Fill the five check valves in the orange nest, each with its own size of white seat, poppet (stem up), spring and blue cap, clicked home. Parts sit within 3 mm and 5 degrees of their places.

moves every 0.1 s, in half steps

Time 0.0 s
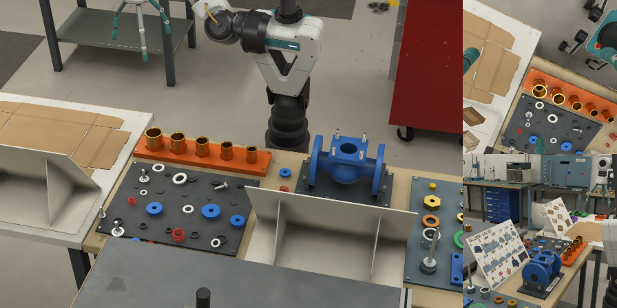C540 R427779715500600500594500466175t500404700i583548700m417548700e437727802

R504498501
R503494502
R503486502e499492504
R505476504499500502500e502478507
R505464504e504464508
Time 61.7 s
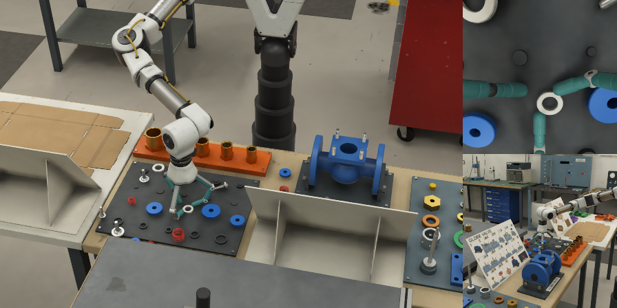C540 R460865617500600500566500425034t500478667i521512668m479511667e422772699

Rt500501500i499500500m501500500
Rt500502499i496498498m504498498
Rt500504497i493496496m507497496
Rm507497497
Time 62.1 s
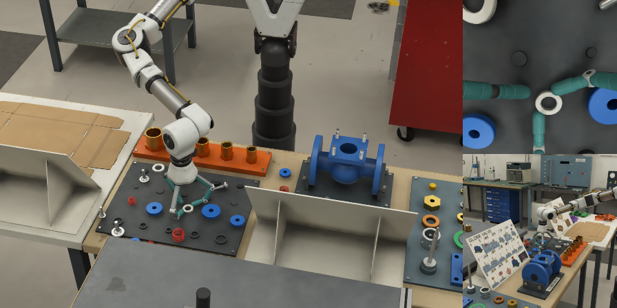C540 R460866617500600500566500425029t500482665i520509666m480510667e422773699

Rt500502499
Ri494499498
hold
hold
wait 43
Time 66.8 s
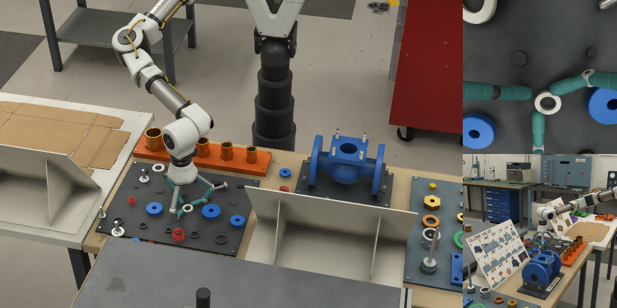C540 R460866617500600500566500425028t500483665i520508666m480510667e422773699

R502494501
R502490501
R503482500
R503474500
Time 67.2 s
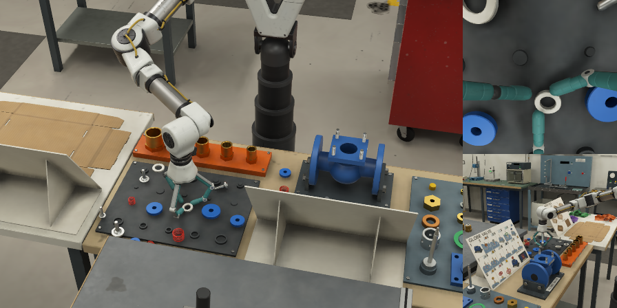C540 R460864617500600500566500425028t500483665i519508666m480510667e422772699

R504468505
R505464516
R506462538
R511462561
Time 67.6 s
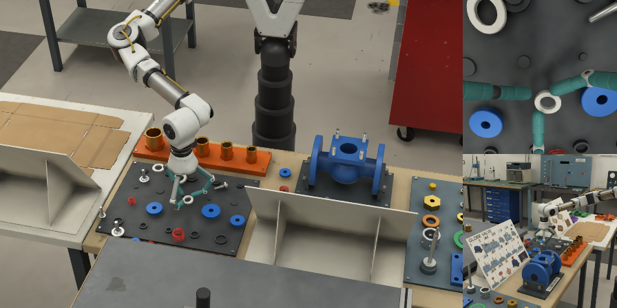C540 R461858621500600500566500425028t500483665i519508666m480510667e419770700

R516464588
R520468606
R521470617e443488565
R523470618
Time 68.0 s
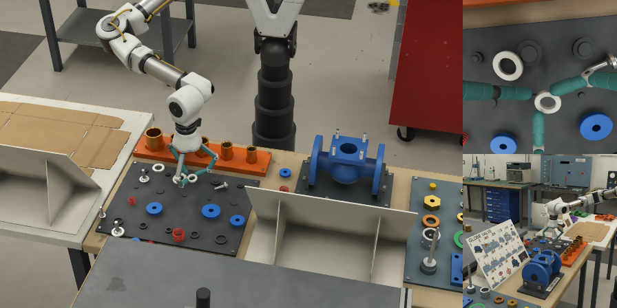C540 R464852642500600499566500425028t500483665i519508666m480510667e407768713

R523470621
R523470621
R523472618
R522474613
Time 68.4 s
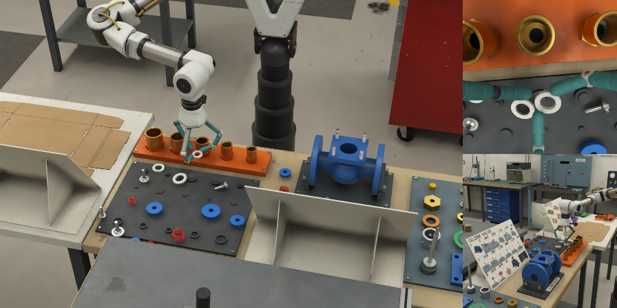C540 R467847662500600499566499425028t500483665i519508666m480510667e400767724

R520478599
R517486586
R514494567
R510504546e488496526
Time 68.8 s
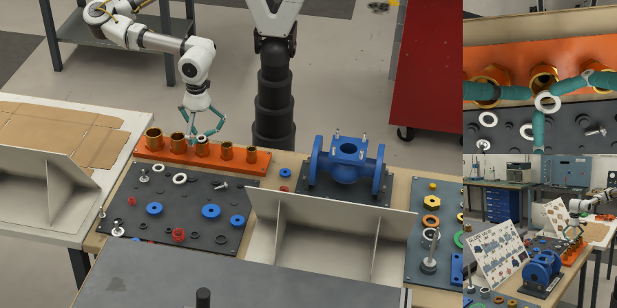C540 R469846675500600500566500425028t500483665i519508666m480510667e397767730

R508508529e493496515
hold
hold
hold
hold
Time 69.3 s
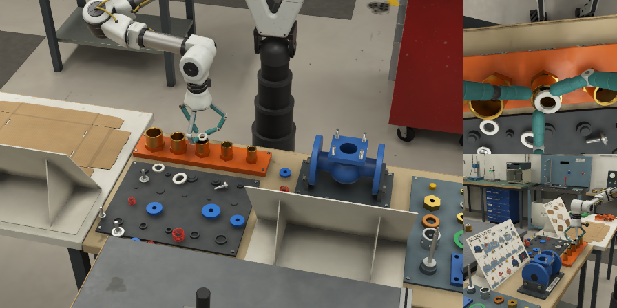C540 R470847677500600500566500425028t500483665i519508666m480510667e397766731

hold
hold
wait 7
R502500501491500511500
R500504500487500520500
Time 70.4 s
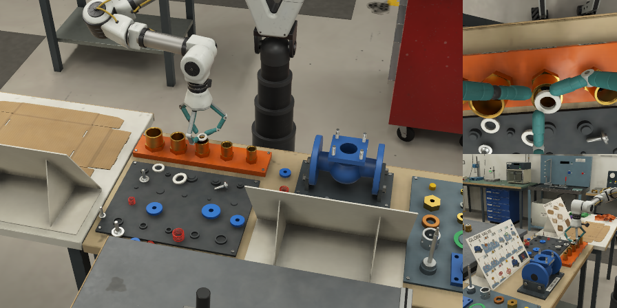C540 R469847677497600498566500425027t500483665i519508666m480510667e397767731

R502506501487498520500
R503508500
R502508501
R502506501
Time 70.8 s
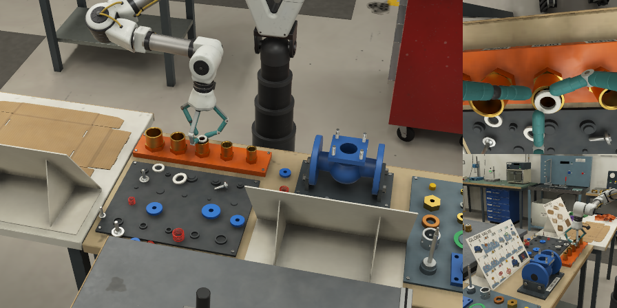C540 R469849676490599493566502425027t500483665i519508666m480510667e399769729

hold
hold
hold
hold
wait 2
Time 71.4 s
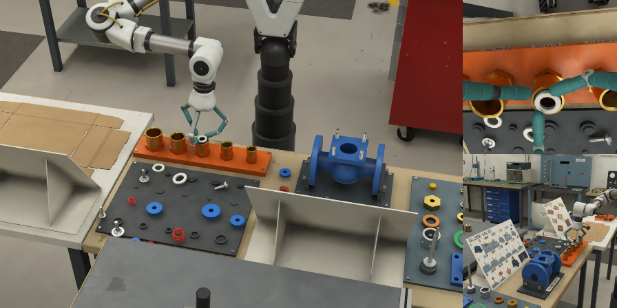C540 R469849676490599493566502425027t500483665i519508665m480510667e399770729

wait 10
R502500501
hold
hold
hold
hold
hold
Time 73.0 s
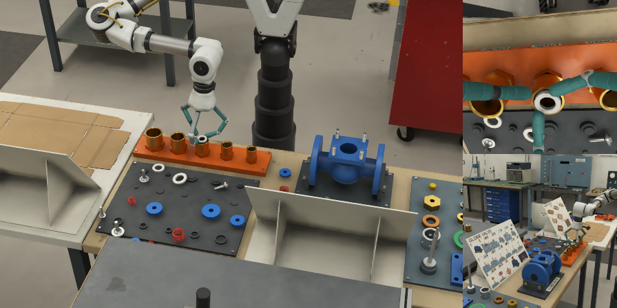C540 R469849676490599493566502425027t500483665i519508665m480510667e399770729

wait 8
Rt500497501i498502501m504500498
Rt500494502i502504502m500502499
Rt500492503i503505503m498503501
Ri504505503m498503500
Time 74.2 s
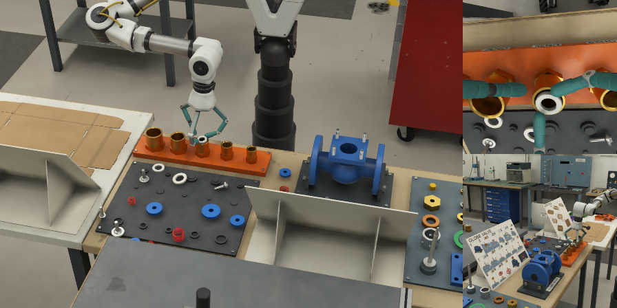C540 R468849677490599493566502425035t500475667i519510665m478512668e399770729

Ri504505503
Ri505504504
R503500500i504504504
Ri505504504
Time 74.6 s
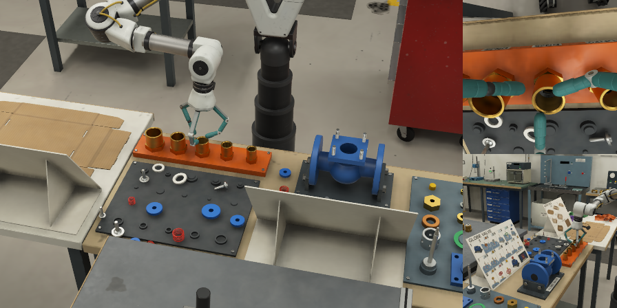C540 R468849676490599493566501425038t500474668i521512665m477513667e398769729

Ri505504505
hold
Ri505505505
Ri505505505
hold
Ri506505506
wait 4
Ri507506506
hold
hold
Ri507506506
hold
hold
Ri508506506
hold
Ri508506507
hold
hold
R504498501t500496500i513509506m496502500
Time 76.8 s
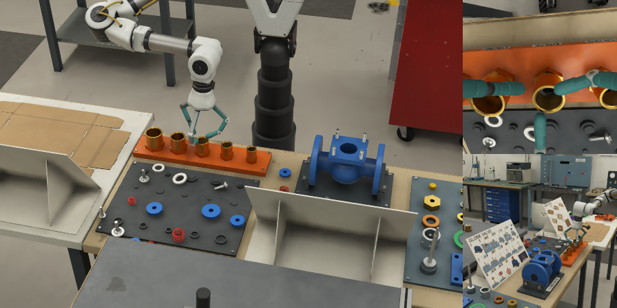C540 R468849676491599493566501425039t500474668i522513667m477513667e398769729

R502492501i514510506
R494484498i514509506
R482478491i499499498
R458480483500498500500i492494495
